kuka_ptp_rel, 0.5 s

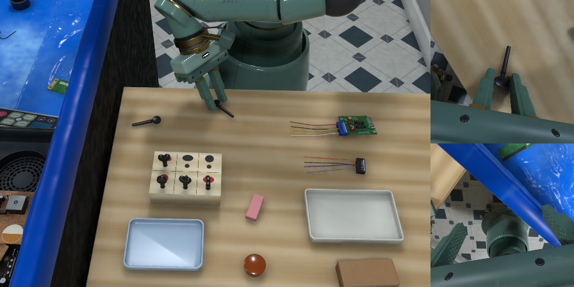R joints 125 22 -100 91 -104 107 -147, 519 -78 204, 0 0 -100, 0 -100 0, 110. L joints 96 21 -100 89 115 -129 16, 544 178 15, 8 49 -87, 99 -16 0, 23. Torso joints 227. Camera 1094 542 721, -51 -34 -79, -57 82 2

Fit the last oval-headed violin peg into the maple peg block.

R: PTP_REL {A1 0.04, A2 0.03, A3 0.03, A4 0.13, A5 0.00, A6 0.01, A7 0.10}
L: PTP_REL {A1 0.98, A2 0.91, A3 0.76, A4 0.75, A5 0.71, A6 0.35, A7 0.18}
L: GRIP(0.0)
